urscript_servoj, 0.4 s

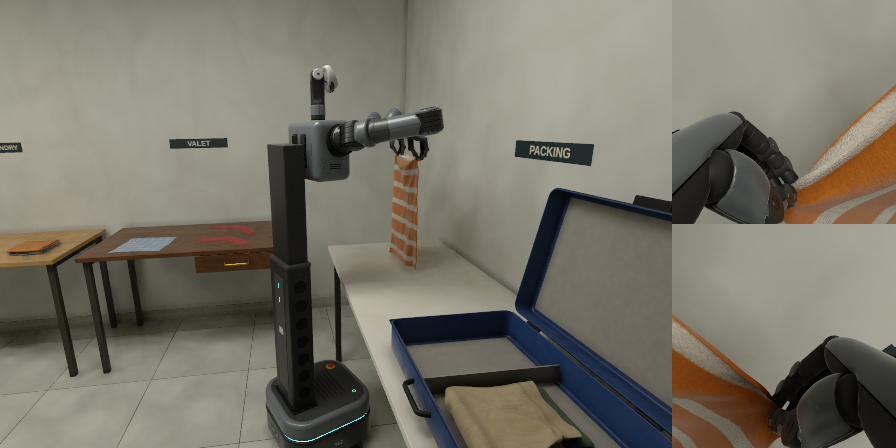R joints 80 75 -68 143 53 -95 101, 502 -134 581, 16 -6 -99, 94 -28 16, 0, tips 20 42 121, 25 61 126, 6 58 125, -13 51 121. L joints 48 62 -33 121 56 -73 38, 602 138 577, 15 -4 -99, -91 40 -15, 0, tips 18 -45 120, 25 -59 125, 6 -60 126, -13 -52 121. Torso joints 929. Base. Camera -735 -1499 723, 48 84 -25, 86 -50 -2
servoj([1.3927, 1.3171, -1.1907, 2.5015, 0.9332, -1.6627, 1.7685]) # right
rq_move(254) # right
set_thumb([0.020, 0.042, 0.121]) # right
set_index([0.025, 0.061, 0.126]) # right
set_middle([0.006, 0.058, 0.125]) # right
set_ring([-0.013, 0.051, 0.121]) # right
servoj([0.8451, 1.0748, -0.5813, 2.1198, 0.9776, -1.2786, 0.6575]) # left
rq_move(255) # left
set_thumb([0.018, -0.045, 0.120]) # left
set_index([0.025, -0.059, 0.125]) # left
set_middle([0.006, -0.060, 0.126]) # left
set_ring([-0.013, -0.052, 0.121]) # left
set_torso([0.929])
set_base([0.000, 0.000, 0.0000])

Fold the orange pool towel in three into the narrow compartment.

servoj([1.3962, 1.3188, -1.1948, 2.5024, 0.9334, -1.6590, 1.7696]) # right
rq_move(255) # right
set_thumb([0.022, 0.071, 0.106]) # right
set_index([0.023, 0.036, 0.115]) # right
set_middle([0.006, 0.046, 0.119]) # right
servoj([0.8473, 1.0762, -0.5836, 2.1194, 0.9788, -1.2777, 0.6585]) # left
set_thumb([0.022, -0.071, 0.106]) # left
set_index([0.023, -0.038, 0.115]) # left
set_middle([0.006, -0.046, 0.119]) # left
set_ring([-0.013, -0.051, 0.121]) # left
set_torso([0.935])
set_base([0.000, 0.000, 0.0004])
